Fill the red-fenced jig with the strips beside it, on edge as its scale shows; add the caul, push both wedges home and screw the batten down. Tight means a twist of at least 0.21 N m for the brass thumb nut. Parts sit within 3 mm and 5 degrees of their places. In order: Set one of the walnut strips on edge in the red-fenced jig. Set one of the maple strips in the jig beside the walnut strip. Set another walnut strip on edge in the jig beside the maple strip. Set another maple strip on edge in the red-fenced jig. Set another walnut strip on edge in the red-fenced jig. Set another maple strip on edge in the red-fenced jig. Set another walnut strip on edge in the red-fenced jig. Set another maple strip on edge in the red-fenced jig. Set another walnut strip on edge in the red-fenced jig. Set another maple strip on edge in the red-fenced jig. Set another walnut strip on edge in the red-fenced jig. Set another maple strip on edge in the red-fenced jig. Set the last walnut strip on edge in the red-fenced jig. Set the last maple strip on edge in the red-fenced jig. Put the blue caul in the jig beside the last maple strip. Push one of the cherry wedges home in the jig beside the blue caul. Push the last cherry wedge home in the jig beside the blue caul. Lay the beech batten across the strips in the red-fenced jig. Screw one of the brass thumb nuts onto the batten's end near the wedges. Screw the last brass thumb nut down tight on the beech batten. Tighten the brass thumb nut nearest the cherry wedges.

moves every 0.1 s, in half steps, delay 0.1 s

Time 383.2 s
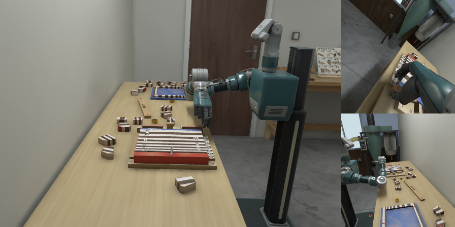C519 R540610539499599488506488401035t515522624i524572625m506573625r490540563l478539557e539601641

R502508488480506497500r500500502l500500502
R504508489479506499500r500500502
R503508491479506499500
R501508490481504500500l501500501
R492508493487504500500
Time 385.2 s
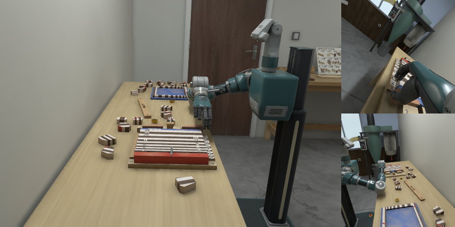C519 R540612535499595468500468405035t515522624i524572625m506573625r490540566l479539560e542608647

Re485436526
R503500499e486426529
Re488422521
Re492424518
R503500497e494428511
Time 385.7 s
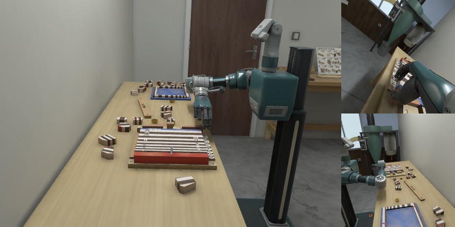C519 R540611535499595468500468405035t515522624i524572625m506573625r490540566l479539560e539588653

Re497426509
R503502499
hold
hold
hold
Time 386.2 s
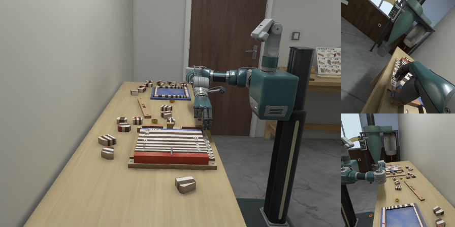C519 R540612535499595468500468405035t515522624i524572625m506573625r490540566l479539560e538579655

R502506494496500499500
R499510491492500499500e501488504
R489510494494502500500
R482502496496502501500
R478502497498500499500
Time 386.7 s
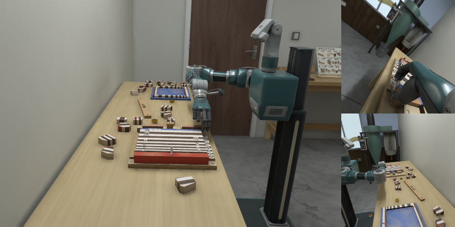C519 R538613534499593464499464407035t515522624i524572625m506573625r490540566l479539560e539578655

R477500499
R488500498
hold
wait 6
R503502497
hold
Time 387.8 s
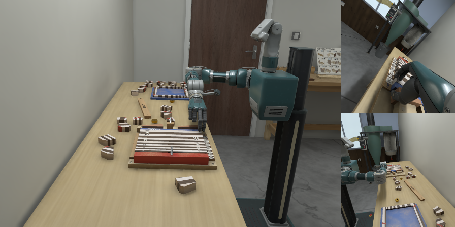C519 R535613534499593463499463407035t515522624i524572625m506573625r490540566l479539560e538579655

hold
hold
R507494498t500494500i500506500m500506500
R511484499502500501500t500493500i500507500m500507500
R506464502510502501500
R494448511521506501500
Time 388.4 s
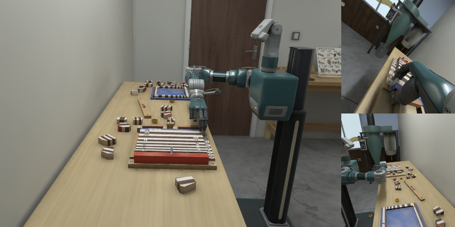C519 R536612534499593464499464407044t515517624i524577625m506577625r490540566l479539560e538578655

R472448539524516498500e509430511
R452458572522528497500
R440476596515534499500
R438492601509536499500
R436500603507538498500e539490572
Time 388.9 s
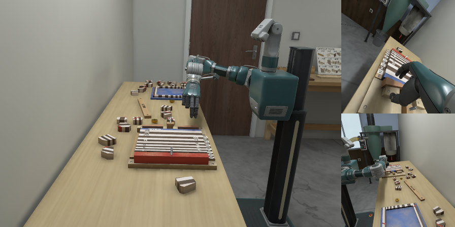C519 R524601552495598482477481404049t515515624i524579625m506580625r490540566l479539560e544563667

R436500603507538498500e541490567
R436500601507538498500e541490560
R436500601507538498500
R436500603508538496500
R434500602508538496500
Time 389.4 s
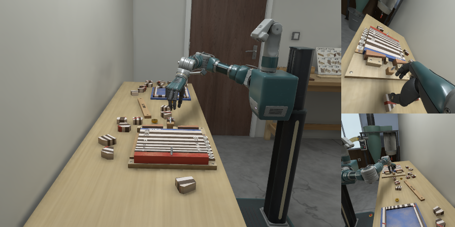C519 R508601578492599489447486416049t515515624i524579625m506580625r490540566l479539560e553561680

R434500602508536496500
R434500602506536496500e526498528
R434500602506538496500e522498522
R434498602505538497500e518498517
R436500603506538496500e511498510
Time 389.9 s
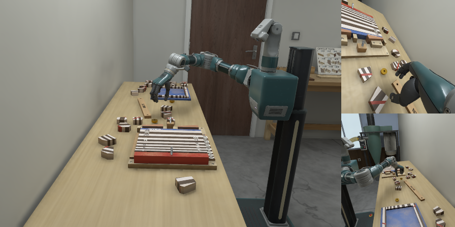C519 R489601607495600496421493440049t515515624i524579625m506580625r490540566l479539560e560561689

R436498603506538496500e506502506
R434502600504538495500e500502500
R437510597504536495500e497502497
R448532579503530497500
R464558557503522499500
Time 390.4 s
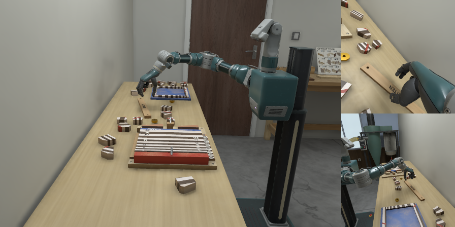C519 R471602636499600500404499471049t515515624i524579625m506580625r490540566l479539560e562561690

R482564528
R496550507500504500500
R503528499
R503512499
hold
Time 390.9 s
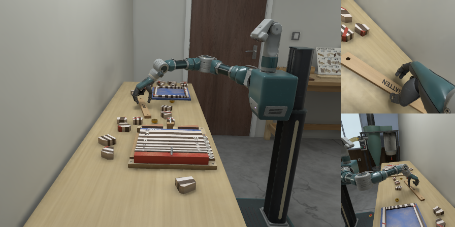C519 R466615644501600501402501481049t515515624i524579625m506580625r490540566l479539560e560567690

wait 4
R503496497
hold
hold
hold
R504512499499500502500t500505500i500495500m500495500
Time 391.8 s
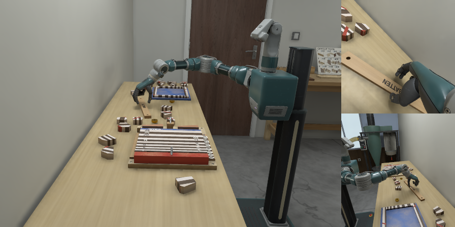C519 R466615644501600501402501481049t515515624i524579625m506580625r490540566l479539560e561567690

R506524502
R506530502499500502500t500505500i500495500m500495500
R504526499t500504500i500495500m500495500e503506503
R503516497t500504500i500496500m500495500
R501504496i500496500m500495500
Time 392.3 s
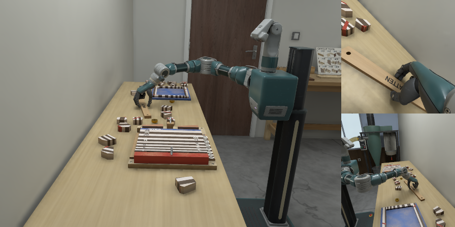C519 R466622645499600500402499481036t515521624i524572625m506572625r490540566l479539560e561569692

Rt500504500i500495500m500495500
R503500499t500501500i499500500m500499500
Rt501507499i499499500m500498499r500500499l500500499
Rt501513497i499496499m500495498r500500497l500500497
R503494499t501515497i500494499m500493498
R501484498m500493498r500500497l501500497
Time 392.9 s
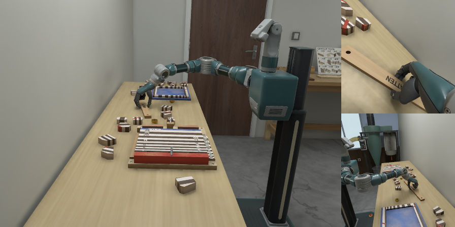C519 R467622645499600500402500481032t515523624i523570625m507570625r490540564l479539558e561569692

R501458498t501514497i500492498m499491497r500500497l501501498
R503432497i499492498l501501498
R504410493r500500497l500500498
R510402484e501460492
R529412457502504501500m500492498r500501497l500500498
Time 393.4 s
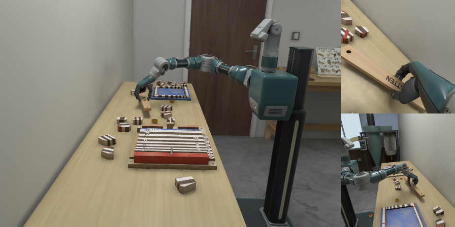C519 R467606644499600500402499482031t515523624i524570625m506569625r490540560l479540554e562562691

R548434432502508501500
R548462432500508500500
R538486445500506500500r499501498l500501498
R521500469
hold
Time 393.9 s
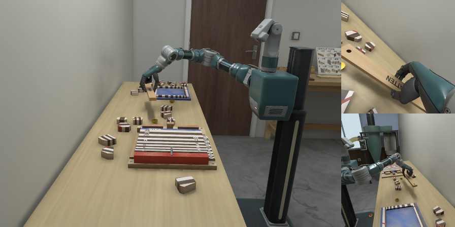C519 R477595629499600500401499487031t515523624i523570625m506569626r490541557l479541552e562556689

Rt500514497m500492497r500502499l500501499
R503498499
hold
B500506500
B500516500
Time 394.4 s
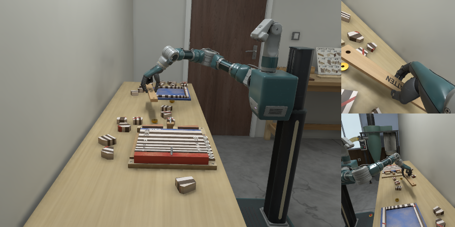C519 R477595629499600500401499487031t515523624i523569625m507569626r490543555l478542550e562557688

B499529500
B499540500
B499549501
B500556501
B499561501
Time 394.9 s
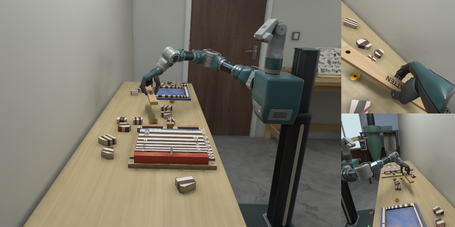C519 R477595609499600500401499487031t515523624i523569625m507569626r490543555l478542550e561556665

B499564500
B499564500
B499563500
B499560501
B499555501
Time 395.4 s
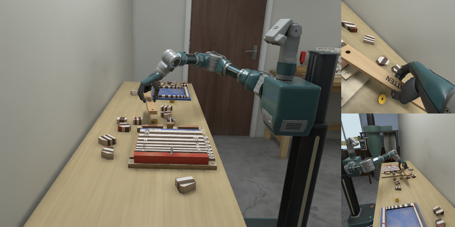C519 R477595577499600500401499487031t515523624i523569625m507569626r490543555l478542550e562557637

B499547500
B500538500
B500528500
B500517500
hold
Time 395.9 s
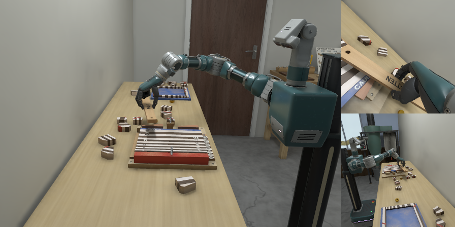C519 R478595553499600500401499487031t515523624i523569625m507569626r490543555l478542550e562557613

hold
R505498497 B500500500
R516498478500502500500
R531496451500506500500
R547498429500508500500
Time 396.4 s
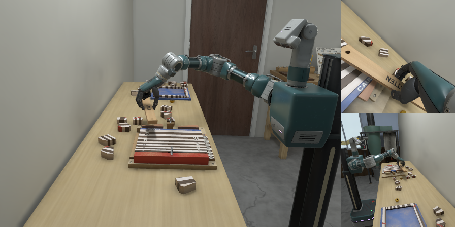C519 R479595551499600500401499487031t515523624i523569625m507569626r490543555l478542550e562556611

R560498417500510500500
R567498409500510500500e478474465
R568498407500510500500e475470456
R565504408501512498500e471474450
R561508415501510498500e469480447
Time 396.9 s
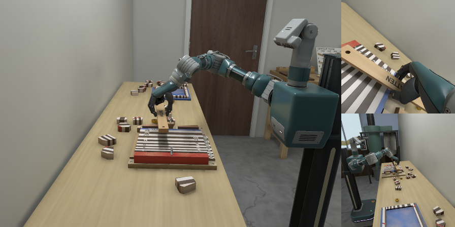C519 R496595526499600500400499497031t515523624i523569625m507569626r490543555l478542550e555549600

R541520442500506500500
R520530473
R509526492499502497500
R503510497
R503500497500500500500
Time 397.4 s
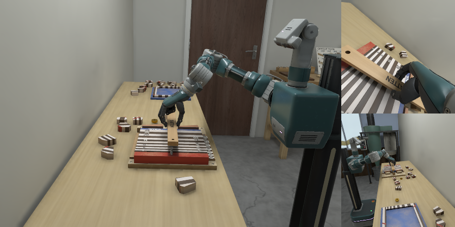C519 R503601515500600500400500502031t515523624i524569625m507569625r490543555l478542550e552549595

hold
hold
Rt501515497i500494499
hold
hold
R497502495
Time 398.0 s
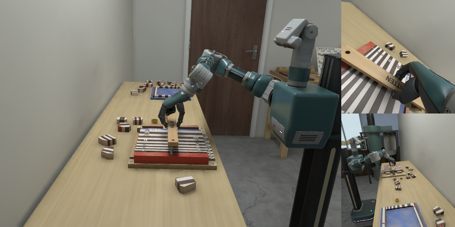C519 R504601515500600500400500502031t515523624i524569625m507569626r490543555l478542550e551550595

R496504492503500499500
R498504493
hold
R503502499
R503504499
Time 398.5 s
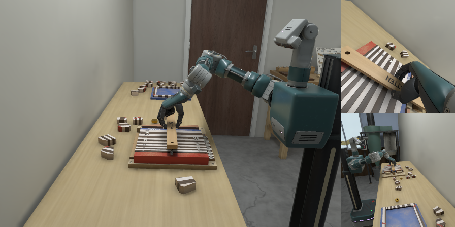C519 R503602514500600501400500502031t515523624i524569625m507569626r490543555l478542550e551550593

R501506498
R501508498
R503512499
R503514497
R503518499
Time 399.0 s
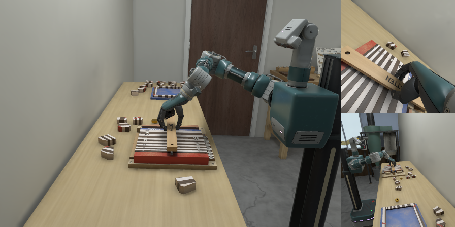C519 R503605514500600501400500502031t515523624i524569625m507569626r490543555l478542550e550552593

R503520499
R503516499
R501510496
R501504496
hold
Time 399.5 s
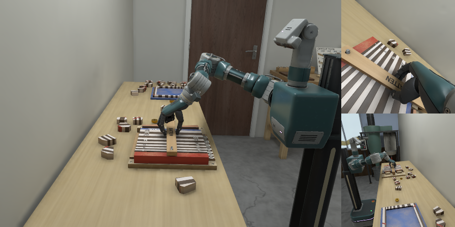C519 R503610514500600501400500502031t515523624i524569625m507569626r490543555l478542550e549554593

R503498499
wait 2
Rt501508499i500497500m499496499
R501500496t499500500i500499500m500499500
Rt500499500i500501500m500501500
Rt500499500i500502500m500502500
R503498499t500499500i500503500m500503500
R503496499t500498500i500503500m500503500
R502490501t501495500i500505500m500506500r500498504l500499503
